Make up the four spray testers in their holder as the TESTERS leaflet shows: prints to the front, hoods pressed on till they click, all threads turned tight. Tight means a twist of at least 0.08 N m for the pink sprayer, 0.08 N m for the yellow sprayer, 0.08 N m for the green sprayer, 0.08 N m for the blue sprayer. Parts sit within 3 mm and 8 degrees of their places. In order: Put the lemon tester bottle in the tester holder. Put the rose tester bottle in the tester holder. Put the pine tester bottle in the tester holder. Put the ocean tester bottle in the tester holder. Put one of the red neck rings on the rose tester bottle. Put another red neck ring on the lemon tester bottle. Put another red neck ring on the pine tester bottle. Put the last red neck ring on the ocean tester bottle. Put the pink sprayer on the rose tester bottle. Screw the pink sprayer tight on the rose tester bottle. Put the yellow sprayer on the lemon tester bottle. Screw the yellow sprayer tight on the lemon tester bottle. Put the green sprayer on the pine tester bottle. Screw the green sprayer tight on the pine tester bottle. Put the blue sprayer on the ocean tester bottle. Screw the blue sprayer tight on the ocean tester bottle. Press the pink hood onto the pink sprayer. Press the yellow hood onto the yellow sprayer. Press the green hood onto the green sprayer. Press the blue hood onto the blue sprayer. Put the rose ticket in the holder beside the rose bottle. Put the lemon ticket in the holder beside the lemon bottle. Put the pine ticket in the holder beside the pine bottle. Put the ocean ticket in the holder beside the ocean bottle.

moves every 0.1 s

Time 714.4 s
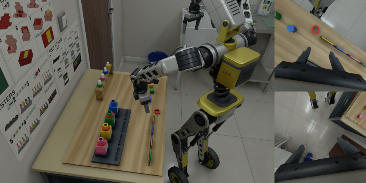C540 R592653600500600500418500443110e663598608 L517701463524597506524500403062e547602424

L541522535503489493500
L531523529502492494500
L518520519501496497500
L509514510
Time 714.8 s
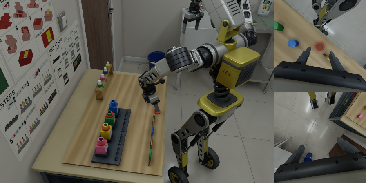C540 R591653600500600500418500443110e663598608 L529710473529595510534500406062e540604427

L503508504
L501504502
L500502500
hold
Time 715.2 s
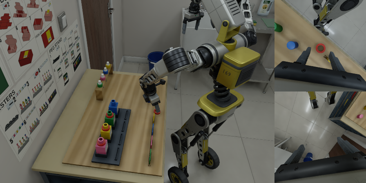C540 R592653600500600500418500443110e663598608 L530712474529595510534500406062e537605427

hold
hold
L503510500
L506520501
L506521501
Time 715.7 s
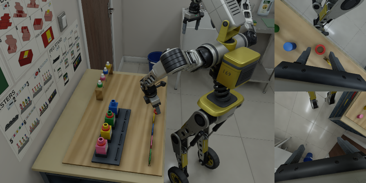C540 R592653600500600500418500443110e663598608 L531716474529595510533500406062e534607428

L505515501
L503508501
hold
hold
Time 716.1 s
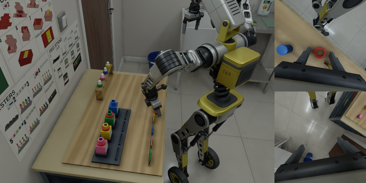C540 R592653600500600500418500443110e663598608 L532721475529595510534500406062e531609429

L500500500500500500469
hold
hold
hold
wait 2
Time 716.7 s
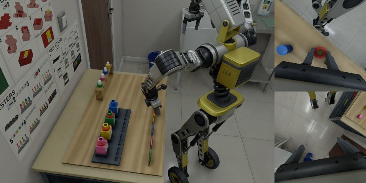C540 R592653600500600500418500443110e663598608 L532721475529595510534500406037e531609429

L497486499500500500490
L492471498e525487492
L480462497
L467460495
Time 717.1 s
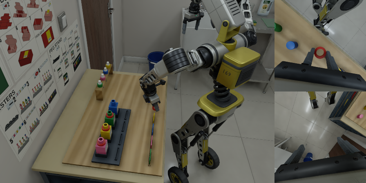C540 R592653600500600500418500443110e663598608 L528710474529595510534500406037e539605427

L456464493
L451469492
L447474492
L445478491
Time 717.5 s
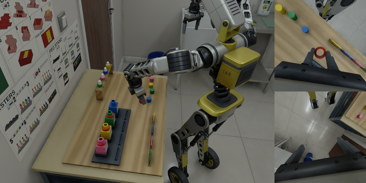C540 R592653600500600500418500443110e663598608 L507696471529595511533500406037e539606426

L444482491
L444485491
L446489491
L450493491
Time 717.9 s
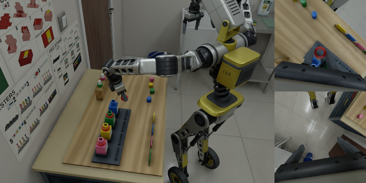C540 R592653600500600500418500443110e663598608 L483689468530595511534500406037e527613430

L461498493
L474503496
L487506498
L496506499
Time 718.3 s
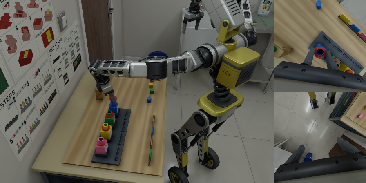C540 R591653600500600500418500443110e663598608 L471689466529595511534500406037e520620434

hold
hold
hold
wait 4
L500502500
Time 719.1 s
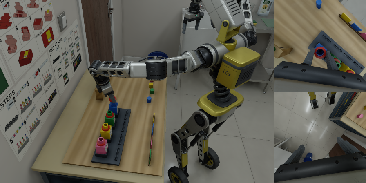C540 R592653600500600500418500443110e663598608 L471690466529595510534500406037e520620434

L501504499
L501505499
L500505500
L500505500
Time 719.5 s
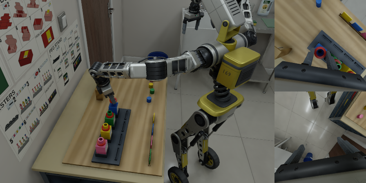C540 R592653600500600500418500443110e663598608 L471692466529595511533500406037e519621434

L500506500
L500506500
L500505500
L500505500
